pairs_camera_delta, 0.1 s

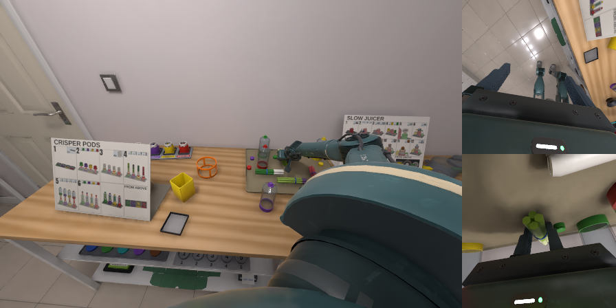R 307 30 898, 5 25 97, -100 -4 6, 29. L -469 97 183, 0 81 58, 75 -38 53, 110. Base. Head -41 36. Camera 571, 0 -81 -58

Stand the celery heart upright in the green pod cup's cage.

R: position x=+0 y=-1 z=-1 grip=-4 | L: position x=+0 y=+0 z=+0 | base forward=+0 left=+0 turn_left=+0.0 | head pan=-0.1 tilt=+0.0
